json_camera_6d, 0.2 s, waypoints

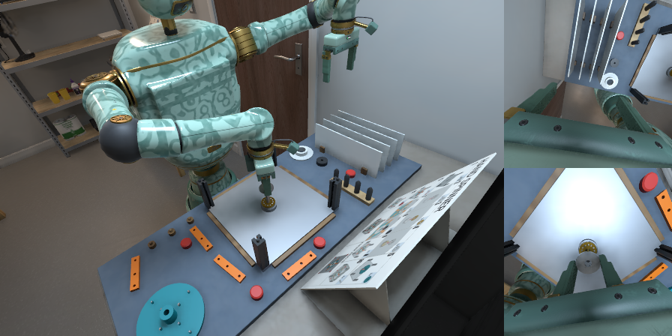R 41 52 752, 14 76 64, 13 63 -77, 42. L 282 -313 836, 13 75 65, -78 48 -40, 110. Base. Camera 1452, -13 -75 -65
{"right": {"position": [0.041, 0.052, 0.752], "rotation": [0.982, -0.190, 0.015, 0.132, 0.627, -0.768], "gripper": 0.042}, "left": {"position": [0.282, -0.313, 0.836], "rotation": [0.616, 0.450, -0.646, -0.776, 0.485, -0.403], "gripper": 0.110}, "base": [0.000, 0.000, 0.000]}

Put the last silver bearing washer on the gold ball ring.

{"right": {"position": [0.042, 0.054, 0.754], "rotation": [0.982, -0.190, 0.014, 0.132, 0.626, -0.768], "gripper": 0.032}, "left": {"position": [0.282, -0.313, 0.836], "rotation": [0.616, 0.450, -0.647, -0.776, 0.485, -0.403], "gripper": 0.110}, "base": [0.000, 0.000, 0.000]}
